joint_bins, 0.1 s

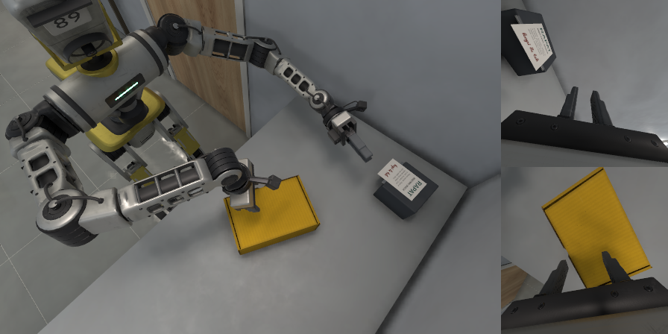R joints 101 13 -96 77 -82 74 23, 522 22 131, 17 22 -96, 66 -75 -6, 64. L joints 52 49 -48 76 -63 7 15, 694 287 165, 92 -39 -1, -14 -34 93, 25. Torso joints 302. Base. Camera 683 -156 785, -31 32 -90, 77 63 -4

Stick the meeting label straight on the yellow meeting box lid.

131 129 126 131 125 128 144 134 131 128 120 122 132 121 137 57 128 128 128 128
